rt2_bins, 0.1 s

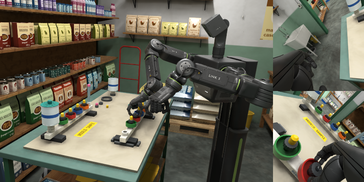R 516 -1 103, -1 -1 -100, 93 -37 0, 36, tips 12 14 104, 20 63 105, 4 62 105, -8 34 49, -18 34 45. L 531 406 264, 0 -1 -100, -98 -20 1, 28, tips 13 -11 90, 13 -68 92, 5 -37 62, -9 -34 55, -18 -33 50. Base. Camera 814 1207 598, -23 -93 -28, -97 23 5

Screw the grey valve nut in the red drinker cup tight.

0 128 128 128 128 128 169 141 128 128 128 128 128 128 128 128 128 128 128 128 128 128 129 128 128 128 128 128 128 164 128 128 128 128 128 128 128 128 128 128 128 128 128 128 128 128 128 128
